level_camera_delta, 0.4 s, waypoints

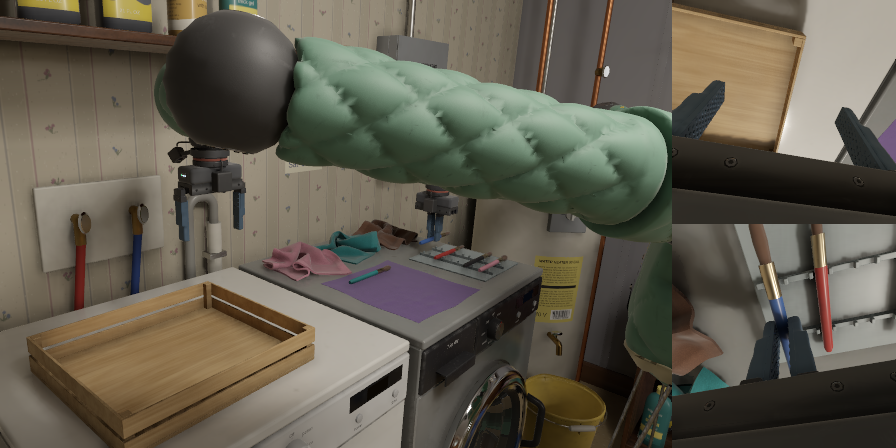R 292 390 1367, 0 100 0, 74 0 -67, 11. L -225 262 919, 0 100 0, 67 0 74, 110. Base. Camera 449, 1 26 97, 100 -4 0

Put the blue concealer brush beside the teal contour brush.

R397493378499501501498 L499501499 B500500500
